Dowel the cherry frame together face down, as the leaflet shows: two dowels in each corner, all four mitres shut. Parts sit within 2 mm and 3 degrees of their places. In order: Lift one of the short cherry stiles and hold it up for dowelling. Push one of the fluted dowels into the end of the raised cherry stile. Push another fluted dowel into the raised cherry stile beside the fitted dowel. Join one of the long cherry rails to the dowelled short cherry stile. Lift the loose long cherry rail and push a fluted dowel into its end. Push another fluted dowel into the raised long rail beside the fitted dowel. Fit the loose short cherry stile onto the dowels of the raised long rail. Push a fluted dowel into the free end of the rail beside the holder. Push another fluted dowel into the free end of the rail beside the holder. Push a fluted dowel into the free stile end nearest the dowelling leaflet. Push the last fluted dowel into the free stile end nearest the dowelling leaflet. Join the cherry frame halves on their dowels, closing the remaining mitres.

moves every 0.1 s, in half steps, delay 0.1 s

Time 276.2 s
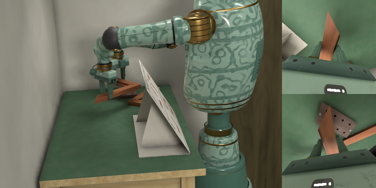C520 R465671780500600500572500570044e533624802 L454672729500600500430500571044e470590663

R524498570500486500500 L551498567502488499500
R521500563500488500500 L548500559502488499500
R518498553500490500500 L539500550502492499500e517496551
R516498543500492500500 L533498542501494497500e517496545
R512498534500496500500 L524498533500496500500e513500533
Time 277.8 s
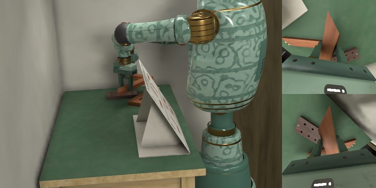C520 R479671803500600500559500581044e551623815 L476673752500600500420500560044e483591685

B453483498
B449481497
B446480497
B446480498
B449481498
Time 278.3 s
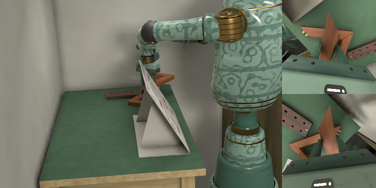C520 R508671805500600500560500580044e579623815 L504672753500600500420500561044e510591686

B453483497
B459485497
B467488498
B477491499
B487495500
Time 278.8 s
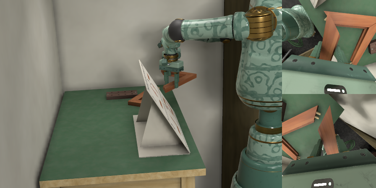C520 R534671805499600500561500579044e605623816 L531672754500600500421500561044e535591687

hold
hold
hold
hold
hold
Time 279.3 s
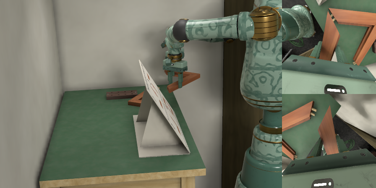C520 R537671805500600500561500579044e609623816 L534672754500600500421500561044e539591687

hold
hold
R495498498500494500500 L504498498500496500500
R487498497500488500500 L509498496500488500500
R482502495500484500500 L511502495500484500500
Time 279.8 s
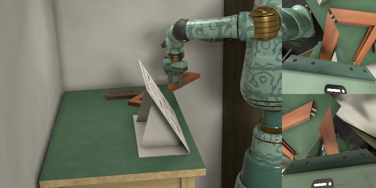C520 R537671805500600500559500580044e608623815 L534672754500600500420500560044e539590687

R479508495500484500500 L511508495500484500500
R487522495500488500500 L507522496500488500500
R495536498 L505538497
R499550498 L503550501
R502556499 L503556501500500500500
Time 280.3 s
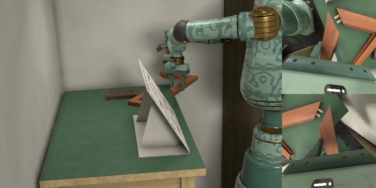C520 R533678804500600500550500587044e605625810 L536679753500600500414500550044e540595687

R502554499 L503554501
R502546499 L502548499
R502536499 L502536499
R502524499 L500526500
R502512499 L500512500
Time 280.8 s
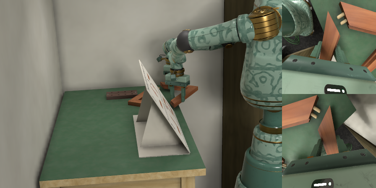C520 R533690805500600500550500587044e605628807 L536691753500600499413501550044e543603689

hold
R500498500500498500500
hold
hold
hold
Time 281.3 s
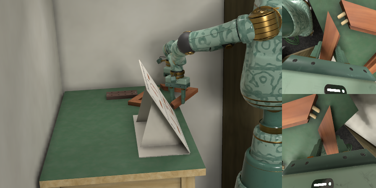C520 R533692805500600500549500587044e605629807 L536693753500600499414500550044e543604689

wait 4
R502498499
hold
hold
R492500497500502500500 L491500495502498499500
R482500495500504500500 L481502494502496499500
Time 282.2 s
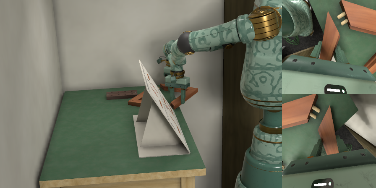C520 R532692804500600500550500587044e604629806 L535693752500600500413500550044e543604689

R485502496 L484504495
R494504496 L495504498
L500502500
R502502499 L500502500500498500500
hold
